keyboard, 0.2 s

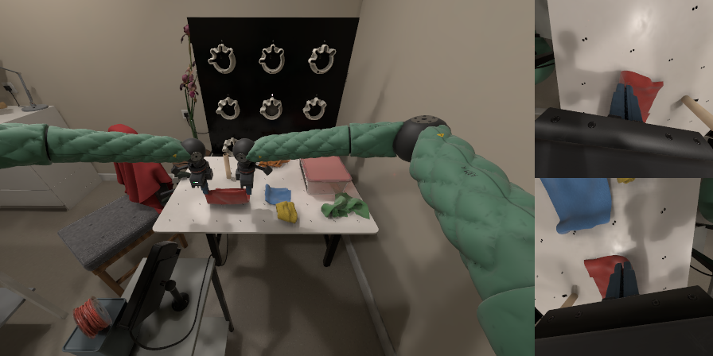R -77 538 629, 0 99 12, 0 12 -99, 2. L -261 537 629, 0 99 12, 1 -12 99, 2. Base. Head 2 36. Camera 636, 0 60 80, 100 0 0

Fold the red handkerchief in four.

R> f20 s20 i1 x2 L> d1 f19 s21 i1
